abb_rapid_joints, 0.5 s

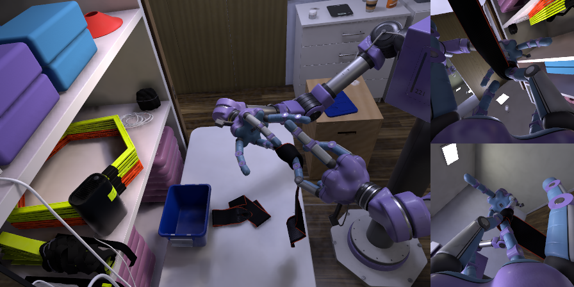R joints 47 15 70 147 -111 166, 693 -135 550, 1 99 14, -21 14 -97, 0, tips 0 -11 182, 116 0 177, 0 7 182, -115 0 177. L joints 49 -6 81 116 -115 -82, 668 -59 551, 0 -99 -14, 94 5 -34, 26, tips 0 23 179, 146 0 157, 0 -23 178, -144 0 160. Camera 1078 303 1140, -30 -66 -69, -83 54 -15
T_ROB_R: MoveAbsJ [47.0,15.2,70.0,147.4,-110.8,166.3], vmax, fine, tool0;
T_ROB_R: g_MoveTo 0.0;
T_ROB_R: Set_thumb [0.0,-11.3,182.2];
T_ROB_R: Set_index [115.5,0.0,176.9];
T_ROB_R: Set_middle [-0.3,6.8,182.3];
T_ROB_R: Set_ring [-115.1,-0.1,177.1];
T_ROB_L: MoveAbsJ [48.9,-6.4,80.9,115.6,-115.1,-82.0], vmax, fine, tool0;
T_ROB_L: g_MoveTo 25.7;
T_ROB_L: Set_thumb [0.0,22.7,179.0];
T_ROB_L: Set_index [146.0,0.0,157.5];
T_ROB_L: Set_middle [-0.1,-22.6,178.4];
T_ROB_L: Set_ring [-143.6,0.0,159.8];

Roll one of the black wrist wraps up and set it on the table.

T_ROB_R: Set_thumb [0.0,3.9,173.8];
T_ROB_R: Set_index [115.1,0.0,177.1];
T_ROB_R: Set_middle [0.2,-10.7,173.3];
T_ROB_R: Set_ring [-115.3,0.0,177.0];
T_ROB_L: MoveAbsJ [48.9,-5.8,80.9,116.4,-115.3,-81.9], vmax, fine, tool0;
T_ROB_L: g_MoveTo 25.8;
T_ROB_L: Set_thumb [0.0,22.8,178.2];
T_ROB_L: Set_index [146.0,0.0,157.4];
T_ROB_L: Set_middle [-0.1,-22.7,178.4];
T_ROB_L: Set_ring [-147.4,0.0,156.0];
